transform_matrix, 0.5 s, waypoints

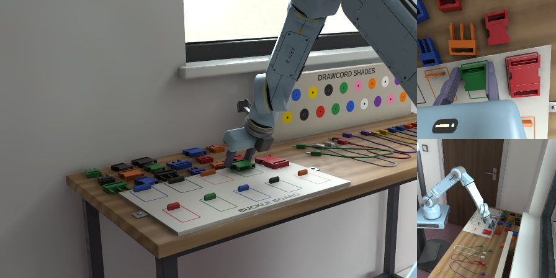R 619 -227 829, 47 -17 -86, -33 -94 1, 46. Base. Camera -1 738 1160, 58 -78 -24, -80 -60 -3
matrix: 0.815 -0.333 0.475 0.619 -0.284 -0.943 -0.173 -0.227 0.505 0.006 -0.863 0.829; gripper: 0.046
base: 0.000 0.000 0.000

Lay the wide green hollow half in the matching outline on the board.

matrix: 0.815 -0.332 0.475 0.618 -0.284 -0.943 -0.172 -0.227 0.505 0.006 -0.863 0.826; gripper: 0.057
